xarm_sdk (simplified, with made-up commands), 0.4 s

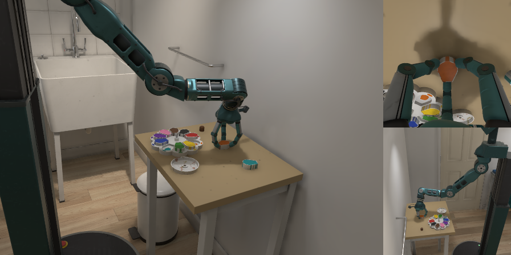R 581 9 824, 0 0 -100, -18 -98 0, 42, tips 0 -24 153, 22 13 153, -33 19 153. Base. Camera 127 -958 1344, 28 87 -41, 96 -28 7
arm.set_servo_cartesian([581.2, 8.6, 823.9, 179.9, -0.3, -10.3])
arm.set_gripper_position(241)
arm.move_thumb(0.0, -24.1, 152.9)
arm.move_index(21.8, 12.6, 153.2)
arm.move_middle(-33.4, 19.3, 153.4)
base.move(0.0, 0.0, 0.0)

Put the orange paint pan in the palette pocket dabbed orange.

arm.set_servo_cartesian([572.1, 10.8, 857.5, 181.6, -4.6, -14.2])
arm.set_gripper_position(155)
arm.move_thumb(0.0, -15.5, 149.4)
arm.move_index(5.4, 3.0, 145.5)
arm.move_middle(-24.4, 14.3, 151.3)
